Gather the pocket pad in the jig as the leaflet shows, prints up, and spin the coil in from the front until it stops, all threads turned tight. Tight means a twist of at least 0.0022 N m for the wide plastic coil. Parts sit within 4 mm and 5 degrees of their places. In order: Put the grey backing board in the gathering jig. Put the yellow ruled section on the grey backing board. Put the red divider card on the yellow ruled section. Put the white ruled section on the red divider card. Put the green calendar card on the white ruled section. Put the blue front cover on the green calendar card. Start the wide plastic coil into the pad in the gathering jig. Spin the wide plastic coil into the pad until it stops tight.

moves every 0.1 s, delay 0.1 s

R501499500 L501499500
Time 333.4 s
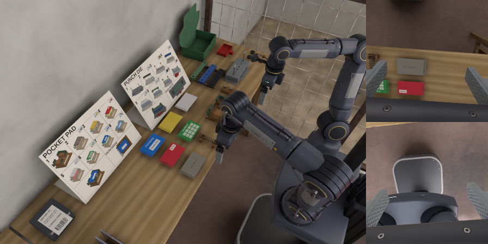C550 R588714470500600500550500587110e666661479 L541714400500600500450500413110e595661344

B502497500
B508490500
B516479501
R501501503 L501500503 B524469501
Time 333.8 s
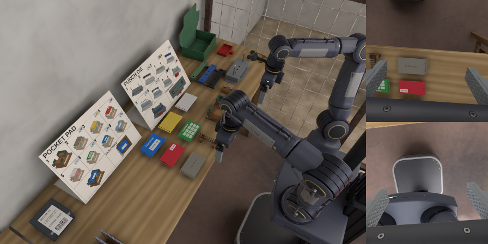C550 R588714473500600500550500587110e666661481 L540714403500600500450500413110e595661346

B530460501
B535453501
B537451502
B540448502
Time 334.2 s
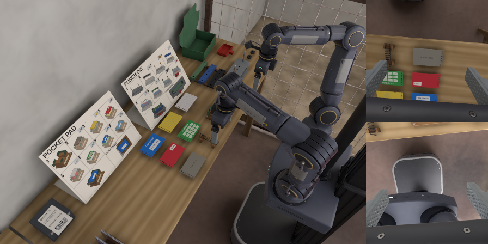C550 R585714495500600500550500587110e663661500 L538714425500600500450500413110e592661365

B539449502
B537452502
B532458501
B527465501
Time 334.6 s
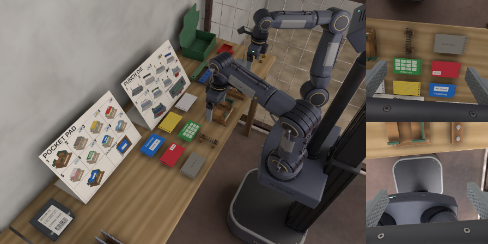C550 R581714521500600500549500587110e659661527 L534714451500600500451500413110e589661392

B520473501
B512484501
hold
hold
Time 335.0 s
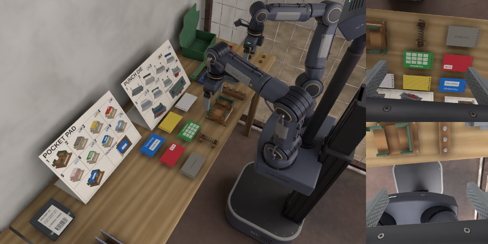C550 R579714533500600500549500587110e657661542 L532714462500600500451500413110e587661406

hold
hold
hold
hold
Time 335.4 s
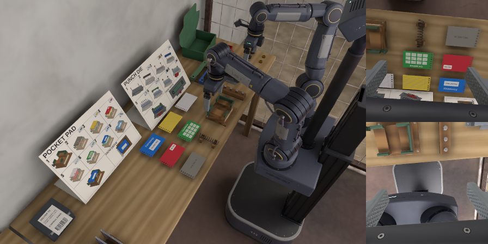C550 R579714532500600500549500587110e657661542 L532714462500600500451500413110e587661406

hold
R508499502 L499506496500495500480
R516499506 L497515493500489500500
R526499511 L494526489500482500500
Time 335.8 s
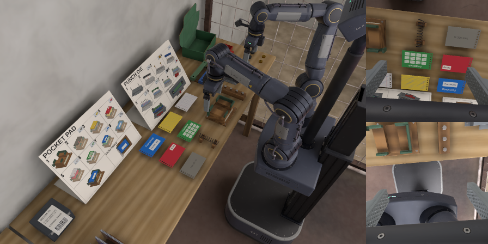C550 R581714533500600500549500587110e657661542 L532716461500600500455500411110e587661406

R534499513 L492534486500477500500
R538498515 L491539483500473500500
R537498515 L491538483500473501500
R537498515 L490538483500473501500
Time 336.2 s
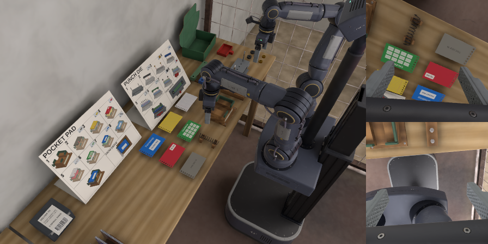C550 R594714539500600500549500587110e671662540 L528731455501600500488500401090e587661406

R538499515 L490539483500473501500
R537499515 L491539483500473500500
R538498516 L491539483500472500500
R538498516 L490539483500472500500
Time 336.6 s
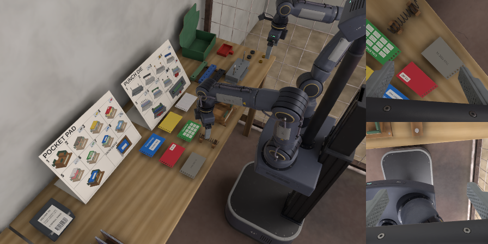C550 R609713546500600500549500587110e685665536 L524748448501600500528500404090e585662407

R537498515 L490539483500473501500
R537499515 L490539483500473501500
R537498515 L490538484500474501500
R538498515 L490539483500473500500
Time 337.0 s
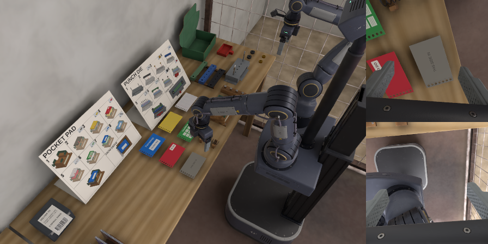C550 R625713553500600500549500587110e697669531 L519764441500600500563500422090e579663410

R536499514 L491537484500474500500
R529499512 L493530487500479501500
R521499508 L495521490500485501500
R510499504 L497509495
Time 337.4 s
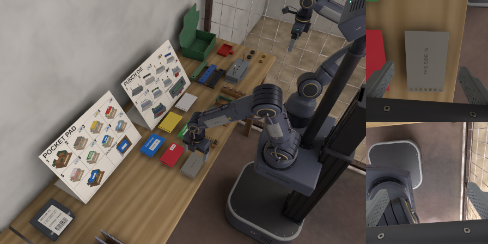C550 R638712558500600500549501587110e705674526 L516779435500600500585500448090e569666415

L499503498500498500500
hold
hold
hold
hold
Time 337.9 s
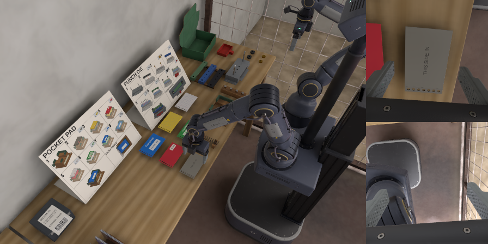C550 R639712559500600500549500587110e706674525 L515780434500600500587500451090e568667415

R501499499 L501499500
L501498500
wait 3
L501505500
L501511500
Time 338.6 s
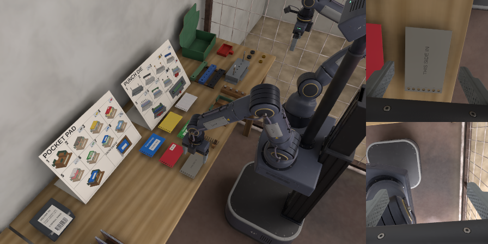C550 R639712559500600500549500587110e706675525 L515780434500600500587500451090e568666415

L500520499
L499524499
L500522500
L500515500
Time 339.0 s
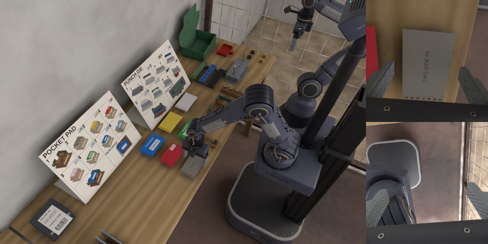C550 R639712559500600500549500587110e706675525 L515788434500600500587500451090e563669418

L501509499
L501505499
hold
L500501500501500500500
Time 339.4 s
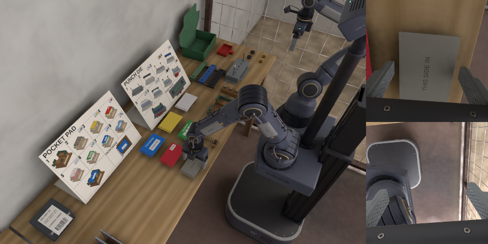C550 R639712559500600500549500587110e706675525 L515792434500600500587500451090e559671419

L500500500501500500484
hold
L501499500
hold
